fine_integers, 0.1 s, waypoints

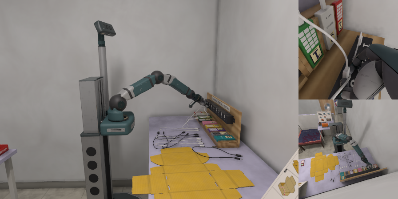R 771 412 150, 80 -15 -57, 19 98 0, 5, tips 20 31 108, 19 58 108, 6 45 63. Base. Camera 285 -1302 580, -2 98 -20, 100 1 -3
77114,41243,14962,2025,21749,-1084,550,1955,3110,10801,1883,5793,10757,646,4525,6259,0,0,0

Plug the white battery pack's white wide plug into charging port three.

77065,41270,14923,1914,21705,-1007,755,1725,2814,10806,1752,6504,10767,646,4187,7298,11,0,-2
